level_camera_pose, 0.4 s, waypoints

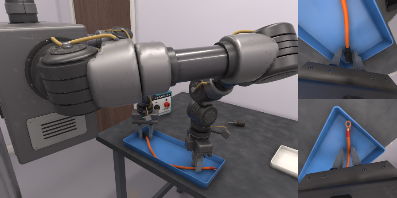R 165 500 601, 0 100 0, 17 0 -98, 22. L -17 500 800, 1 100 6, -100 1 8, 32. Base. Camera 1378, 0 38 93, 100 1 0
R541625400500600500517500402022 L496625450501600506400501508032 B500500500

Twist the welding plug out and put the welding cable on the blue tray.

R541617400 L496617450
